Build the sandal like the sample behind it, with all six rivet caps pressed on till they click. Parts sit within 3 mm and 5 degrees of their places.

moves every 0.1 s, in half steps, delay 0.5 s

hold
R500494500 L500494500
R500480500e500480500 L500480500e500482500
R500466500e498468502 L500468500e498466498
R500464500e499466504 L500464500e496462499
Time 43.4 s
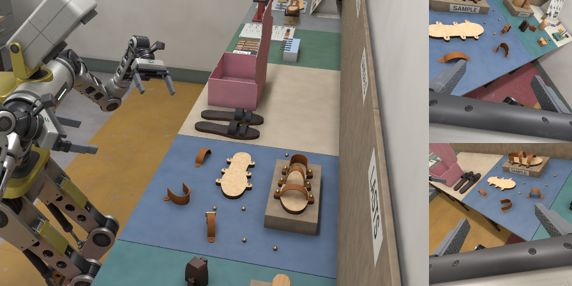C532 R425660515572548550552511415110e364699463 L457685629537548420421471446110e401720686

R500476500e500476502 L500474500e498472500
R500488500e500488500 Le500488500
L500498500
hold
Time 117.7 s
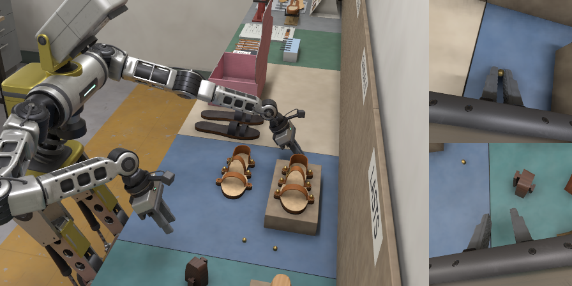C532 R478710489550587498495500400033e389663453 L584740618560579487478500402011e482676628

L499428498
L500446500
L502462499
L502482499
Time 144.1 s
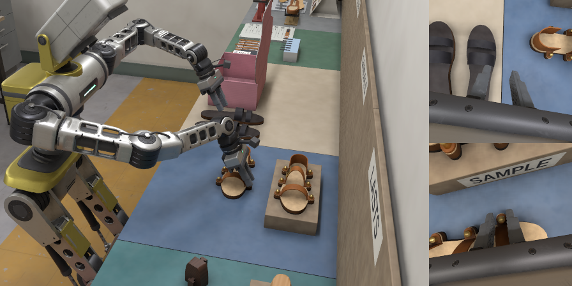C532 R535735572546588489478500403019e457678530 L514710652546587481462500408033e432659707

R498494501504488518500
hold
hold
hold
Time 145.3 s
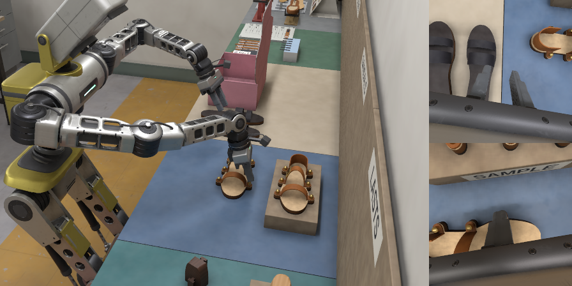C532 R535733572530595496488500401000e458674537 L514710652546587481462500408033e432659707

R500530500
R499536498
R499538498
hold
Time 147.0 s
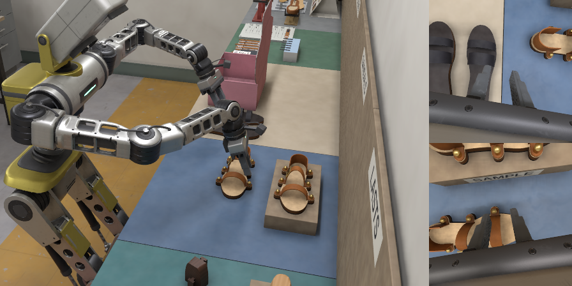C532 R531718566534594496489500401033e458670520 L514710652546587481462500408033e432659707

R447504423501498496500
R456508437499498496500
R468510456
R477510470499498498500
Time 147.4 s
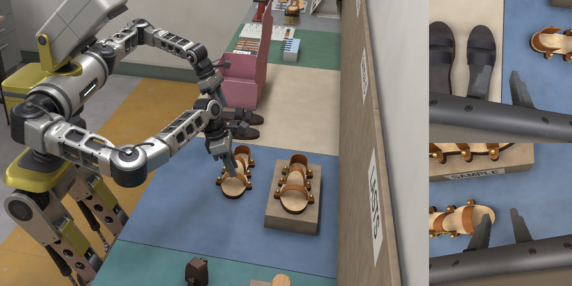C532 R518709548540592496491500400033e451670495 L514710652546587481462500408033e432659707

R489506485
hold
R500502500
hold
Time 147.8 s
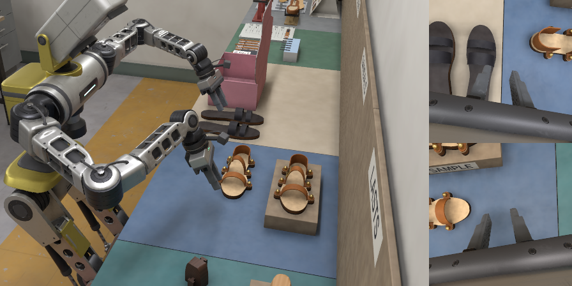C532 R507709532544590497492500400033e439672478 L514710652546587481462500408033e432659707

hold
hold
hold
hold
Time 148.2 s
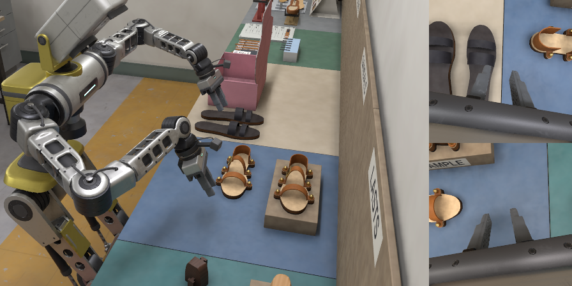C532 R504710528545589497493500400033e435673474 L514710652546587481462500408033e432659707

hold
hold
hold
hold
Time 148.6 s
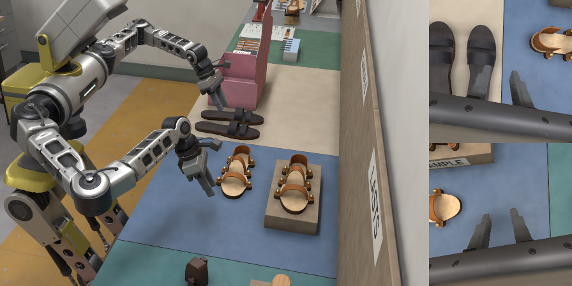C532 R504710528545589497493500400033e435673474 L514710652546587481462500408033e432659707

hold
hold
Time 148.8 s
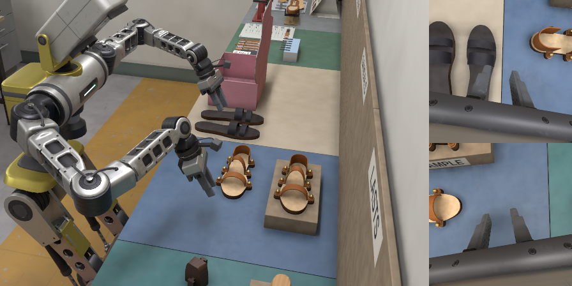C532 R504711528545589497493500400033e435673474 L514710652546587481462500408033e432659707

hold
hold
hold
hold
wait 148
done
